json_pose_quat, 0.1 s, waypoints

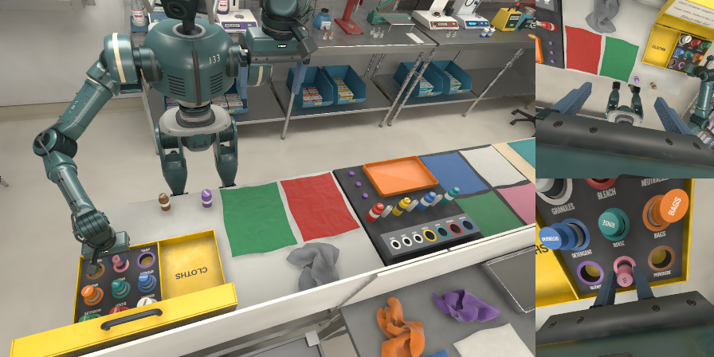R 529 -329 80, 4 0 -100, 0 -100 0, 30. L 480 115 620, 0 0 -100, 0 -100 0, 110. Base. Camera 962 -88 961, -57 28 -77, 30 95 13
{"right": {"position": [0.529, -0.329, 0.080], "rotation": [0.000, 1.000, -0.001, 0.020], "gripper": 0.030}, "left": {"position": [0.480, 0.115, 0.620], "rotation": [0.000, 1.000, 0.001, 0.001], "gripper": 0.110}, "base": [0.000, 0.000, 0.000]}

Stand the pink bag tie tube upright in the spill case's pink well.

{"right": {"rotation": [0.003, 1.000, -0.005, 0.022], "gripper": 0.040}, "left": {"position": [0.480, 0.115, 0.619]}}
